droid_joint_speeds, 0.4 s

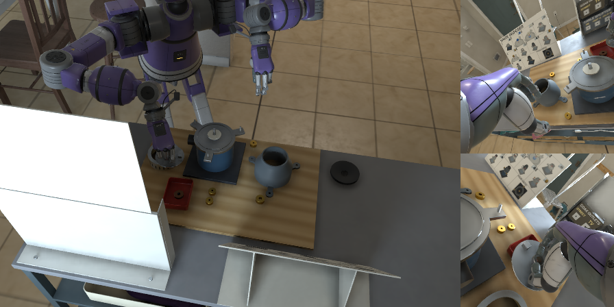R joints 130 57 -106 120 57 -69 76, 524 -192 126, 1 0 -100, 100 -7 1, 7, tips 18 31 107, 19 61 108, 6 45 63, -10 43 56. L joints 130 60 -77 131 78 -86 62, 444 154 255, 1 0 -100, -99 17 -1, 49, tips 15 -15 125, 24 -79 126, 6 -79 125, -10 -40 66. Torso joints 423. Base. Camera 1389 -338 1148, -60 25 -76, 38 93 1

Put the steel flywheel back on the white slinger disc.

[0.23, -0.54, 0.18, 0.00, 0.30, -0.39, 0.36, 1.00, 0.000, 0.000, 0.000, 0.000, 0.000, 0.000, 0.000, 0.000, 0.000, 0.000, 0.000, 0.000, -0.01, 0.00, 0.00, 0.00, -0.01, 0.00, 0.00, 0.48, 0.000, 0.000, 0.000, 0.000, 0.000, 0.000, 0.000, 0.000, 0.000, 0.000, 0.000, 0.000, 0.002, 0.000, 0.000, 0.000]
